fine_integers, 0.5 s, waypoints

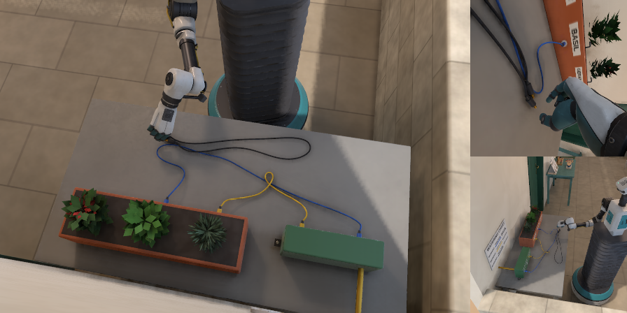R 402 -450 846, -10 -55 -83, 98 -18 0, 15, tips 15 26 124, 15 68 125, 6 44 74, -10 40 66, -21 39 60. Base. Camera 1011 -228 2075, -36 2 -93, 16 99 -4
40157,-45008,84619,20652,17305,-6296,1524,1498,2563,12429,1498,6801,12508,634,4373,7405,-982,3991,6624,-2107,3871,5981,0,0,0

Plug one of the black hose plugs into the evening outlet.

40518,-43732,81560,19973,16879,-7091,1598,1496,2596,12445,1460,6820,12538,628,4384,7427,-995,3994,6522,-2138,3971,5852,-3,10,-10
